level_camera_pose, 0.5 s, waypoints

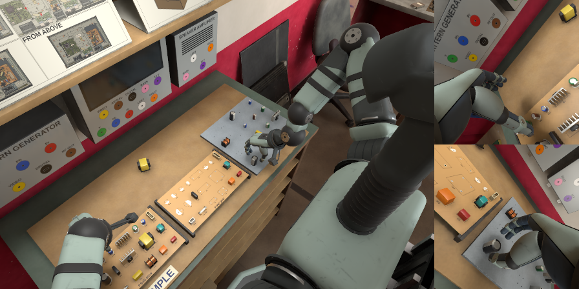R 156 831 625, -1 100 0, -75 0 66, 38, tips 13 14 105, 20 65 105, 5 65 105, -8 34 55. L -288 748 301, 0 100 0, 75 0 -66, 81, tips 13 10 103, 18 -89 104, 3 -89 105, -11 -90 102. Base. Camera 904, 2 78 63, 100 -3 0
R539708406499600500425500566038t500500500i500500500m500500500r500500500 L428687325500600500575500434081t500500500i500500500m500500500r500500500 B500500500

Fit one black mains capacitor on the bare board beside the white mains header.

R539714407499600500425500566020t500513499i500490500m500492500
